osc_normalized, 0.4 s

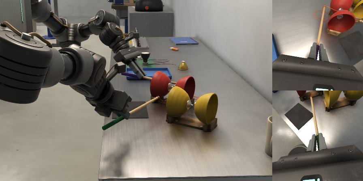R 476 -102 65, 35 63 -69, 88 -48 0, 10. L 506 320 65, 63 -33 -71, -46 -89 0, 10. Camera 580 -1082 460, -6 95 -31, 100 7 0

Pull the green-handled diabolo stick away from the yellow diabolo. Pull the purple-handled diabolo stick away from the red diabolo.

[-0.013, -0.192, 0.448, 0.041, -0.022, -0.040, 1.00, 0.179, 0.144, 0.496, -0.005, -0.020, 0.001, 1.00]
